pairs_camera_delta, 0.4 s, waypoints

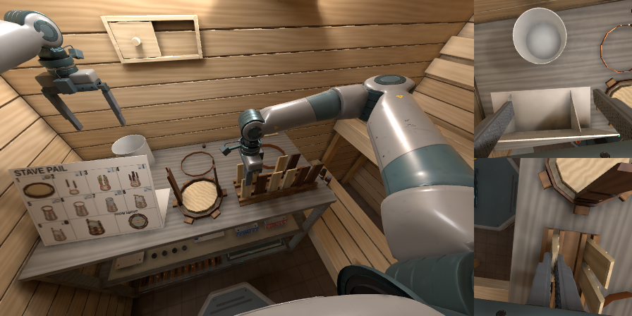R 41 91 626, 0 71 71, -24 -69 69, 7. L -484 -123 561, 0 71 70, 97 -17 17, 128. Base. Camera 1508, 0 -71 -71

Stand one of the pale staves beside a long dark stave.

R: position x=-10 y=-28 z=-28 rotation rx=+0.0 ry=-0.1 rz=+0.0 grip=-7 | L: position x=+0 y=+0 z=+0 rotation rx=+0.1 ry=+0.0 rz=+0.0 | base forward=+0 left=+0 turn_left=+0.0
